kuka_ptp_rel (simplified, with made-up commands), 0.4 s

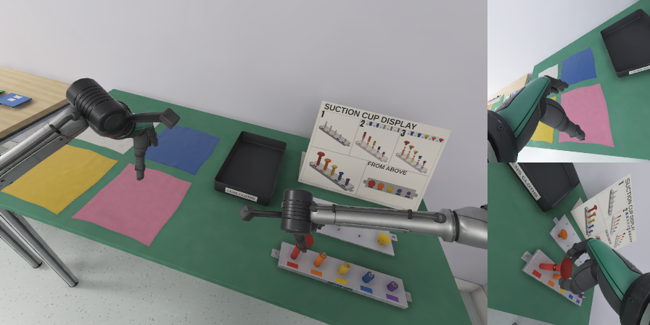R joints -49 145 51 114 74 -82 86, 488 -200 114, -19 -34 -92, 94 -32 -8, 40, tips 14 18 124, 24 73 125, 6 74 125, -10 42 58, -22 41 53. L joints 91 43 -64 90 59 -84 42, 623 192 228, 0 0 -100, -100 -1 0, 96, tips 15 12 123, 21 -106 124, 4 -106 125, -13 -107 122, -28 -104 102. Torso joints 242. Base. Camera 191 21 619, 74 -11 -67, -4 -99 11

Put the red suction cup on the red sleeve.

R: PTP_REL {A1 -0.17, A2 0.03, A3 -0.14, A4 -0.04, A5 -0.18, A6 0.16, A7 0.12}
R: GRIP(25.2)
